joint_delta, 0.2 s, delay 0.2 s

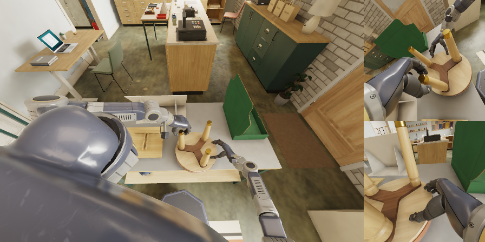R joints 31 19 -63 53 97 -37 -46, 480 30 72, -18 69 -70, 91 38 14, 86, tips 26 -4 125, 21 98 126, 5 98 125, -13 99 122, -28 99 105. L joints 85 78 -117 119 68 -36 -4, 389 217 256, 0 0 -100, -74 68 0, 32, tips 15 -23 124, 23 -71 125, 7 -70 125, -10 -40 66, -21 -39 60. Torso joints 776. Base. Head 32 54. Camera 117 39 829, 49 31 -82, 53 -85 -1

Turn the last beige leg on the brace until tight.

R492494508489513506471501t489500500i500499500m499500500r500499500l500500500 L556273499593042209982499t500500500i500500500m500500500r500500500l500500500 B500500500
